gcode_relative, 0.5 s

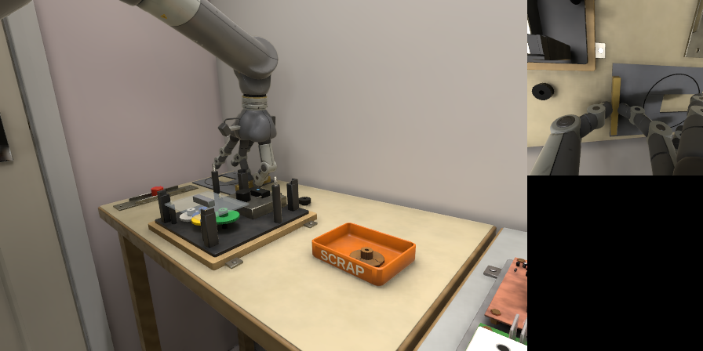R 741 80 826, 3 13 -99, 23 96 14, 6, tips 0 -16 175, 30 122 160, 0 13 178, -30 118 163. Camera 138 -383 1028, 79 56 -25, 57 -82 -7

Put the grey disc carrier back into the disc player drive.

G91 G1 X-1.2 Y-1.3 Z15.7 A1.8 B-0.5 C-0.5 S0.0
M100 (thumb) 0.0 2.5 -1.4
M100 (index) 0.0 -12.1 8.2
M100 (middle) 0.0 -3.7 -2.6
M100 (ring) 0.0 -8.9 5.9
